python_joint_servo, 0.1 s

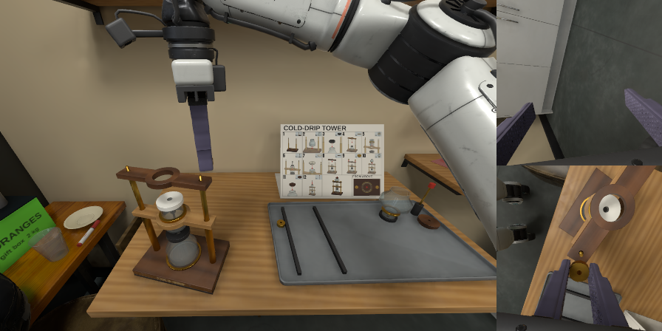R joints 125 18 -96 72 -60 105 -23, 475 -94 1213, 1 0 -100, 98 -20 1, 26. L joints -54 4 -24 46 104 -44 -83, -319 -27 602, -19 -84 -50, -20 54 -82, 128. Torso joints 387. Base. Head -24 30. Camera 152 -37 1382, 79 -36 -50, -41 -91 0
right.servo_j([2.186, 0.322, -1.676, 1.248, -1.045, 1.835, -0.406])
right.gripper.move(0.026)
left.servo_j([-0.943, 0.074, -0.427, 0.794, 1.810, -0.764, -1.456])
left.gripper.move(0.128)
torso.move(0.387)
base.move(0.000, 0.000, 0.000)
head.move(-0.425, 0.520)

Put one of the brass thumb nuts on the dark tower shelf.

right.servo_j([2.181, 0.315, -1.676, 1.245, -1.047, 1.829, -0.403])
right.gripper.move(0.000)
left.servo_j([-0.943, 0.074, -0.428, 0.795, 1.809, -0.764, -1.455])
head.move(-0.423, 0.521)
